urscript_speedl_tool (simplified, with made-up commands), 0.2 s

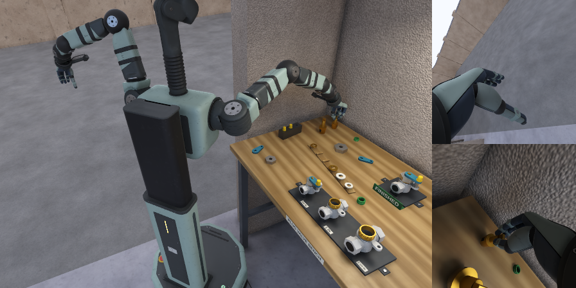R 551 748 1218, 1 100 -1, 89 -1 45, 5, tips 13 29 104, 21 46 105, 5 48 105, -8 34 49. L -712 491 1235, -2 100 1, 70 2 -71, 81, tips 13 10 103, 18 -89 104, 3 -89 105, -11 -90 102. Base. Camera 810, -4 58 81, 100 7 0

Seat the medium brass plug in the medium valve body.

right: speedl(in_tool([0.000, 0.002, -0.026, 0.00, 0.00, 0.00]), a=5)
right: rq_move(255)
right: set_thumb([0.000, 0.000, 0.000])
right: set_index([0.000, 0.000, 0.000])
right: set_middle([0.000, 0.000, 0.000])
right: set_ring([0.000, 0.005, -0.008])
left: speedl(in_tool([0.000, 0.000, 0.000, 0.00, 0.00, 0.00]), a=5)
left: rq_move(0)
left: set_thumb([0.000, 0.000, 0.000])
left: set_index([0.000, 0.000, 0.000])
left: set_middle([0.000, 0.000, 0.000])
left: set_ring([0.000, 0.000, 0.000])
set_base([0.000, 0.000, 0.00])
